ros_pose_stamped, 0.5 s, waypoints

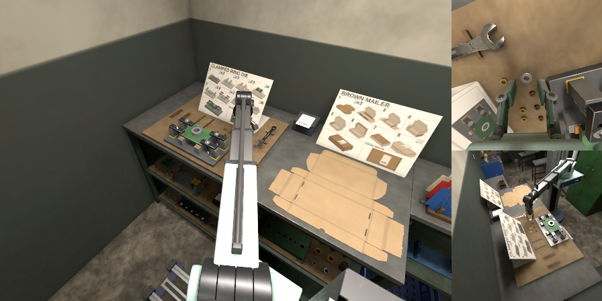R 418 -651 61, 0 0 -100, 26 96 0, 40. Base. Camera 1 102 792, 41 -59 -70, -83 -56 0
pose: {position: {x: 0.4184, y: -0.6505, z: 0.0612}, orientation: {x: -0.133, y: -0.991, z: -0.001, w: 0.001}}
gripper: {position: 0.0400}
base: {forward: 0.0000, left: 0.0000, turn_left: 0.000}

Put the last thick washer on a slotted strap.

pose: {position: {x: 0.4182, y: -0.6509, z: 0.0365}, orientation: {x: -0.134, y: -0.991, z: -0.001, w: 0.001}}
base: {forward: 0.0002, left: 0.0000, turn_left: 0.000}
